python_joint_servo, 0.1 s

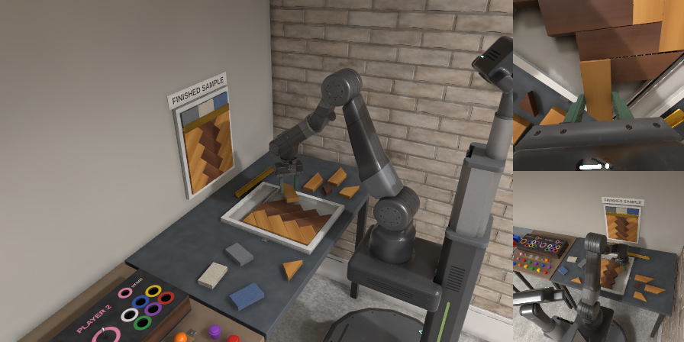R joints 5 37 92 0 50 -139, 520 -106 67, 0 1 -100, 73 69 0, 49. Torso joints 407. Base. Camera -152 1126 946, 49 -72 -49, -84 -54 -5
arm.servo_j([0.091, 0.654, 1.608, 0.008, 0.880, -2.426])
arm.gripper.move(0.049)
torso.move(0.407)
base.move(0.000, 0.000, 0.000)

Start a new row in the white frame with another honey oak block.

arm.servo_j([0.105, 0.657, 1.619, -0.001, 0.863, -2.444])
arm.gripper.move(0.044)
